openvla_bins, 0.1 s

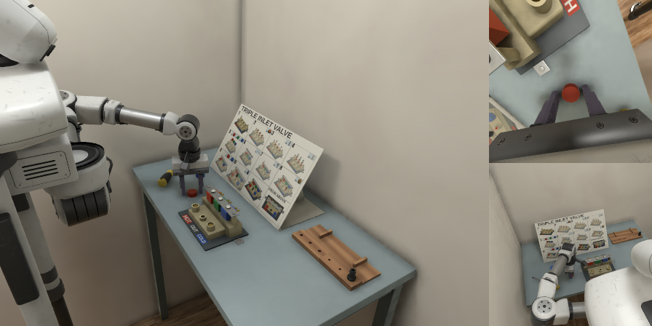R -172 91 1167, -1 88 47, -98 8 -18, 45. Base. Camera 646, 1 -88 -47

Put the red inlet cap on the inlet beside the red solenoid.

128 128 128 128 128 128 59 128 128 128
